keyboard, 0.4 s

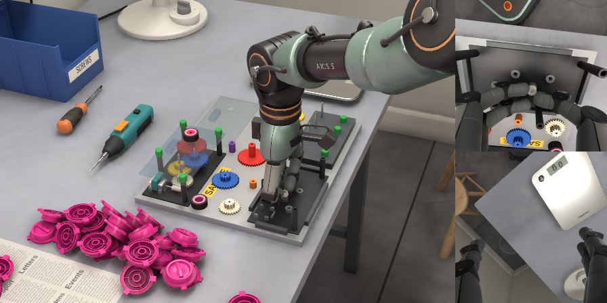R 213 519 1384, 0 100 0, -83 0 -55, 126, tips 0 -75 146, 12 74 147, -12 74 147. L 54 710 860, 0 100 1, -35 1 -94, 3, tips 0 12 129, 12 -10 131, -12 -7 130. Base. Camera 735, -2 59 81, 100 4 0

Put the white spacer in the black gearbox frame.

L> f3 x1
